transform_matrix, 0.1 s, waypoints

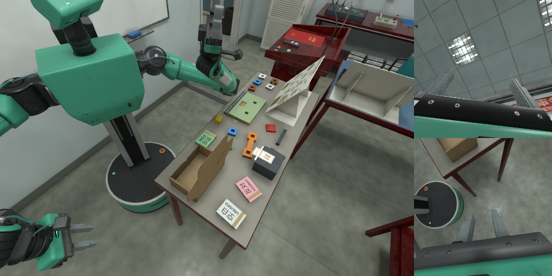R 620 -200 237, -1 45 -89, 100 0 -1, 34. L 420 341 680, 19 -3 98, -82 55 18, 110. Base. Camera 880 3 826, -51 36 -78, 54 84 3
right matrix: 0.007 1.000 -0.008 0.620 0.892 -0.003 0.452 -0.200 0.452 -0.010 -0.892 0.237; gripper: 0.034
left matrix: 0.542 -0.817 0.194 0.420 0.836 0.548 -0.030 0.341 -0.082 0.179 0.980 0.680; gripper: 0.110
base: 0.000 0.000 0.000

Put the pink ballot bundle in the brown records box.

right matrix: 0.007 1.000 -0.008 0.620 0.892 -0.003 0.453 -0.200 0.453 -0.010 -0.892 0.238
left matrix: 0.478 -0.740 0.472 0.501 0.877 0.377 -0.298 0.289 0.043 0.557 0.829 0.648
